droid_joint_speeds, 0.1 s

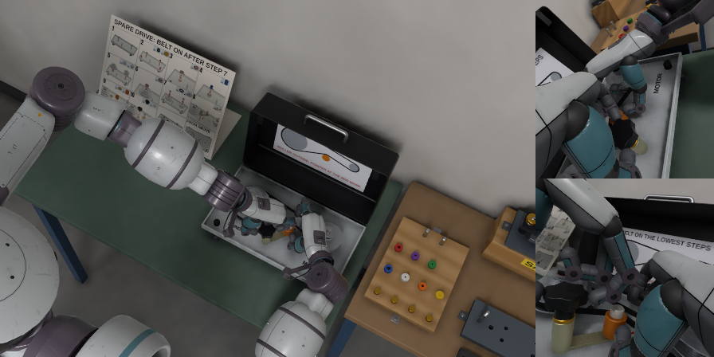R joints 12 17 7 95 69 -53 -32, 669 -242 862, 29 53 -79, 85 23 47, 26, tips 25 26 133, 25 91 135, 9 54 93. L joints 91 15 -114 96 48 -37 52, 602 -188 892, 0 0 -100, -61 79 0, 29, tips 25 -24 133, 24 -92 135, 9 -54 92. Torso joints 566. Base. Camera -102 -485 2537, 45 20 -87, 48 -88 5

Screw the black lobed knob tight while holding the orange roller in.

[0.01, 0.00, 0.00, -0.01, 0.01, 0.00, -0.01, 0.79, 0.000, 0.000, 0.000, 0.000, 0.000, 0.000, 0.000, 0.000, 0.000, -0.38, -0.11, 0.40, 0.14, -0.65, -1.44, 1.56, 0.76, 0.000, 0.000, 0.000, 0.000, 0.000, 0.000, 0.000, 0.000, 0.000, 0.000, 0.000, 0.000, 0.00]
